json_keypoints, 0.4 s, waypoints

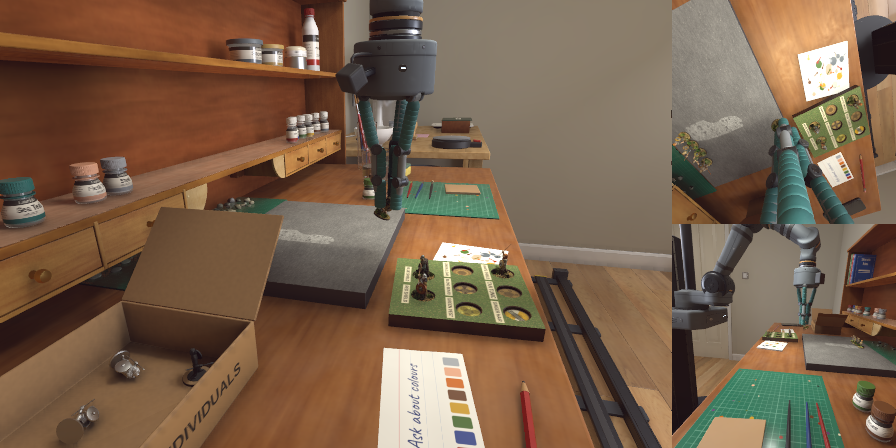R 575 -63 102, 2 -4 -100, -94 -34 0, 10. Base. Camera 489 464 245, 28 -90 -32, -96 -29 -2
{"arm": {"points": [572.5, -58.7, 221.9, 588.8, -57.8, 102.1, 560.4, -68.1, 101.9]}, "base": [0.0, 0.0, 0.000]}

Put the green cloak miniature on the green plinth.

{"arm": {"points": [525.1, -42.9, 221.5, 530.2, -40.7, 100.9, 503.9, -33.7, 102.9]}, "base": [0.0, -0.2, 0.000]}
